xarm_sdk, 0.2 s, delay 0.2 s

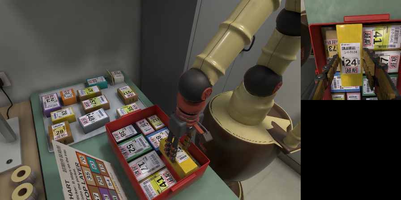R 426 104 149, 0 0 -100, 98 21 0, 52. Base. Camera 657 395 672, -28 -71 -65, -94 33 5
arm.set_servo_cartesian([425.5, 104.1, 149.2, -179.7, -0.1, 102.4])
arm.set_gripper_position(335)
base.move(0.0, 0.0, 0.0)

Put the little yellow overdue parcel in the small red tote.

arm.set_servo_cartesian([425.7, 104.2, 97.0, -180.0, -0.1, 102.4])
arm.set_gripper_position(298)
base.move(0.1, -0.1, 0.0)
